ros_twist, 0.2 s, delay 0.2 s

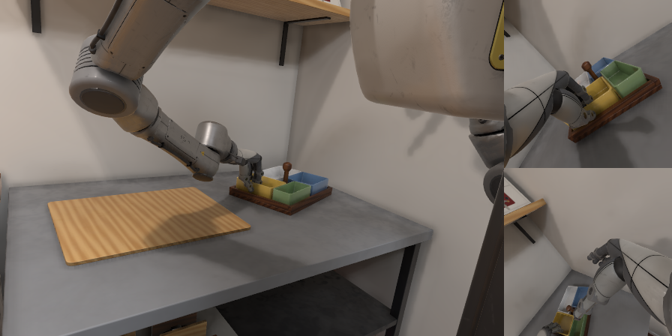R 599 -149 420, 54 63 -56, 73 -68 -7, 104, tips 9 -10 133, 25 112 135, 7 113 135, -11 113 131. L 718 146 46, 27 -25 -93, -67 65 -36, 1, tips 17 -42 134, 26 -59 135, 7 -59 135, -11 -60 131. Base. Camera -251 277 352, 96 -12 -25, -10 -99 10

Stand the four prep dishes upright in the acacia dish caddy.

right_twist: {linear: {x: 0.000, y: 0.000, z: 0.000}, angular: {x: 0.00, y: 0.00, z: 0.00}}
right_gripper: {position: 0.104}
right_thumb: {thumb_x: 0.000, thumb_y: 0.000, thumb_z: 0.000}
right_index: {index_x: 0.000, index_y: 0.000, index_z: 0.000}
right_middle: {middle_x: 0.000, middle_y: 0.000, middle_z: 0.000}
right_ring: {ring_x: 0.000, ring_y: 0.000, ring_z: 0.000}
left_twist: {linear: {x: -0.003, y: 0.000, z: 0.013}, angular: {x: 0.00, y: 0.00, z: 0.00}}
left_gripper: {position: 0.008}
left_thumb: {thumb_x: -0.005, thumb_y: 0.026, thumb_z: 0.000}
left_index: {index_x: -0.004, index_y: -0.027, index_z: -0.001}
left_middle: {middle_x: 0.001, middle_y: -0.022, middle_z: -0.002}
left_ring: {ring_x: 0.000, ring_y: -0.021, ring_z: 0.001}
cmd_vel: {linear: {x: 0.000, y: 0.000}, angular: {z: 0.00}}
